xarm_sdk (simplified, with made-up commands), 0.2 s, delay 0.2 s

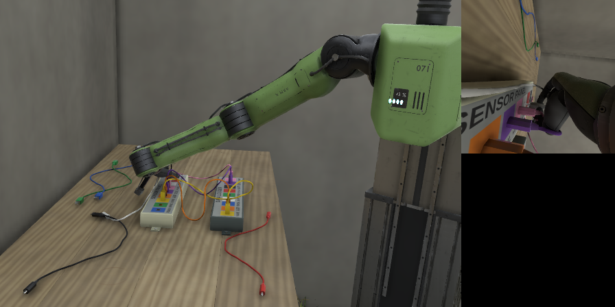R 97 -702 71, -85 16 -50, -26 -96 13, 1, tips 14 35 106, 19 56 108, 7 45 62, -10 43 56. Base. Camera 1105 293 543, -77 -58 -27, -62 79 4
arm.set_servo_cartesian([97.3, -702.0, 71.0, 165.7, 59.1, -27.4])
arm.set_gripper_position(8)
arm.move_thumb(14.2, 34.5, 106.4)
arm.move_index(18.7, 55.8, 108.0)
arm.move_middle(6.6, 45.1, 62.2)
arm.move_ring(-10.0, 43.0, 55.8)
base.move(0.0, 0.0, 0.0)

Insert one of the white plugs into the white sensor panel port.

arm.set_servo_cartesian([97.4, -701.9, 71.5, 165.6, 59.0, -28.3])
arm.set_gripper_position(0)
arm.move_thumb(20.3, 54.3, 94.5)
arm.move_index(22.7, 37.1, 95.1)
arm.move_middle(6.6, 45.1, 62.6)
arm.move_ring(-10.0, 43.7, 55.1)
base.move(-0.1, 0.0, 0.0)
